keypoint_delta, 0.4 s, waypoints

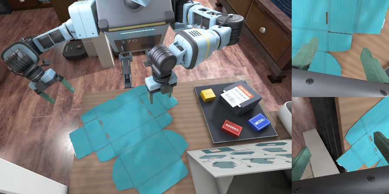R -423 602 477, 42 90 -13, 90 -39 19, 110. L 21 585 431, -4 100 -1, 92 4 39, 73. Base. Camera 708, -5 80 60, 100 7 0

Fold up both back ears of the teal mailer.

R534508462500501498500500500 L518547485490500502505498492 B500500500
